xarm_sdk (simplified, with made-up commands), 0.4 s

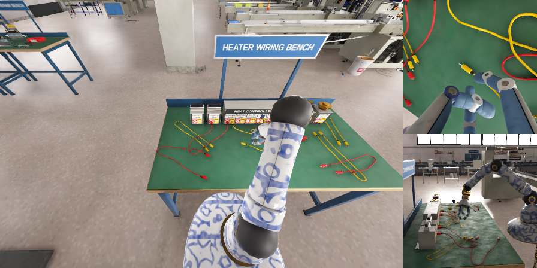R 544 -163 68, 19 42 -89, -34 -82 -46, 26, tips 0 28 102, 15 8 146, -15 9 147. Base. Head 0 49. Camera 18 151 712, 66 0 -75, 0 -100 0
arm.set_servo_cartesian([543.9, -162.6, 67.9, -152.6, -0.6, -23.1])
arm.set_gripper_position(153)
arm.move_thumb(0.0, 28.3, 102.4)
arm.move_index(14.9, 8.3, 146.4)
arm.move_middle(-14.7, 8.5, 146.8)
base.move(0.0, 0.0, 0.0)
head.move(0.0, 48.7)

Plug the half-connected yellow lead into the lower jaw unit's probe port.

arm.set_servo_cartesian([536.6, -159.8, 47.6, -152.7, -0.2, -19.1])
arm.set_gripper_position(154)
arm.move_thumb(0.0, 28.6, 101.9)
arm.move_index(14.8, 8.3, 146.5)
arm.move_middle(-14.7, 8.8, 146.1)
base.move(-0.1, 0.0, 0.0)
